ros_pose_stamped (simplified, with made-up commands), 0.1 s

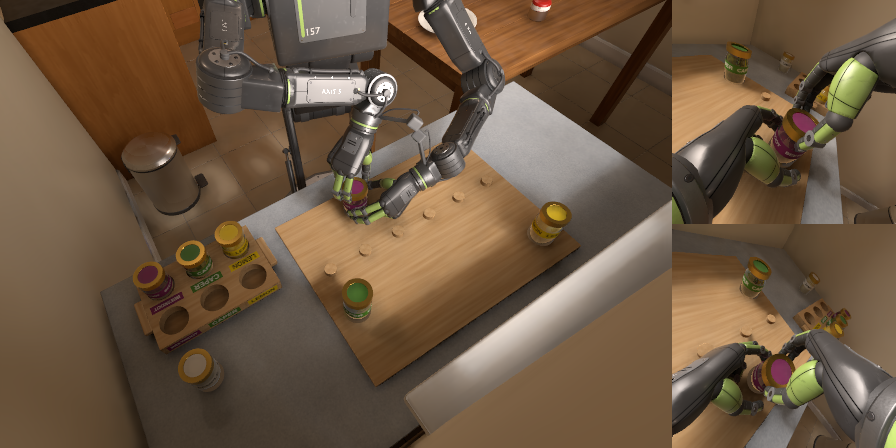R 431 -31 952, 0 0 -100, 66 -75 0, 52, tips 22 13 124, 24 80 126, 5 80 125, -10 43 56, -22 42 50. L 430 -19 898, -45 -75 -49, -86 51 0, 71, tips 12 -6 124, 24 -92 126, 7 -91 126, -10 -42 58, -22 -41 52. Base. Camera 979 -170 1650, -55 9 -83, 22 97 -4
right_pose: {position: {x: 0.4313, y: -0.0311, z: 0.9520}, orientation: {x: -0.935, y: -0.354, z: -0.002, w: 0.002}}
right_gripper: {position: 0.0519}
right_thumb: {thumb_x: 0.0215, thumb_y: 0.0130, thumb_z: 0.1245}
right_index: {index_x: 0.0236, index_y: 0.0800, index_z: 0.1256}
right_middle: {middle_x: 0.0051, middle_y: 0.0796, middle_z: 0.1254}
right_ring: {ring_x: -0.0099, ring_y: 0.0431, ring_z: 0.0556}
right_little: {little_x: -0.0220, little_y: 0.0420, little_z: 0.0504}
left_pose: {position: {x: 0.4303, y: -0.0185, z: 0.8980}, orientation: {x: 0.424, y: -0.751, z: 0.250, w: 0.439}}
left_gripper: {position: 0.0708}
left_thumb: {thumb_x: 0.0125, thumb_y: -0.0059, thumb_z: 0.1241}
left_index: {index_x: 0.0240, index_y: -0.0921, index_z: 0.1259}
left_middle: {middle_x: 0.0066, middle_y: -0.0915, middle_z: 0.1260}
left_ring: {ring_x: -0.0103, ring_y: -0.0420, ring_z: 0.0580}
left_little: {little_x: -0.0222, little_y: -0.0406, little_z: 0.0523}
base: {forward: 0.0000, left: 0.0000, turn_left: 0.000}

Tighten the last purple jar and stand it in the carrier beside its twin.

right_pose: {position: {x: 0.4386, y: -0.0486, z: 0.9670}, orientation: {x: -0.931, y: -0.365, z: -0.001, w: 0.002}}
right_gripper: {position: 0.0370}
right_thumb: {thumb_x: 0.0185, thumb_y: 0.0313, thumb_z: 0.1220}
right_index: {index_x: 0.0225, index_y: 0.0713, index_z: 0.1247}
right_middle: {middle_x: 0.0056, middle_y: 0.0708, middle_z: 0.1234}
right_ring: {ring_x: -0.0100, ring_y: 0.0433, ring_z: 0.0555}
right_little: {little_x: -0.0216, little_y: 0.0420, little_z: 0.0503}
left_pose: {position: {x: 0.4367, y: -0.0080, z: 0.9049}, orientation: {x: 0.425, y: -0.751, z: 0.251, w: 0.439}}
left_gripper: {position: 0.0763}
left_thumb: {thumb_x: 0.0141, thumb_y: -0.0021, thumb_z: 0.1239}
left_index: {index_x: 0.0239, index_y: -0.0918, index_z: 0.1253}
left_middle: {middle_x: 0.0066, middle_y: -0.0934, middle_z: 0.1250}
left_ring: {ring_x: -0.0098, ring_y: -0.0401, ring_z: 0.0623}
left_little: {little_x: -0.0212, little_y: -0.0392, little_z: 0.0572}
